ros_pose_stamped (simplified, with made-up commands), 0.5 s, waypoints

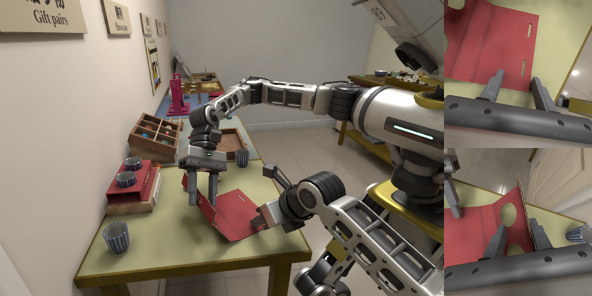R 521 -159 902, 28 63 -73, 90 9 43, 42. L 382 -108 837, 10 -63 -77, -99 -10 -4, 50. Base. Camera 636 265 1248, -33 -84 -44, -92 38 -3
right_pose: {position: {x: 0.5206, y: -0.1590, z: 0.9016}, orientation: {x: -0.571, y: -0.732, z: -0.360, w: 0.089}}
right_gripper: {position: 0.0418}
left_pose: {position: {x: 0.3816, y: -0.1081, z: 0.8368}, orientation: {x: 0.695, y: -0.635, z: 0.263, w: 0.210}}
left_gripper: {position: 0.0501}
base: {forward: 0.0000, left: 0.0000, turn_left: 0.000}

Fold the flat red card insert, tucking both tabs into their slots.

right_pose: {position: {x: 0.5076, y: -0.1607, z: 0.8965}, orientation: {x: -0.567, y: -0.738, z: -0.351, w: 0.105}}
right_gripper: {position: 0.0598}
left_pose: {position: {x: 0.3817, y: -0.1062, z: 0.8242}, orientation: {x: 0.702, y: -0.634, z: 0.248, w: 0.208}}
left_gripper: {position: 0.0498}
base: {forward: -0.0002, left: 0.0000, turn_left: 0.000}
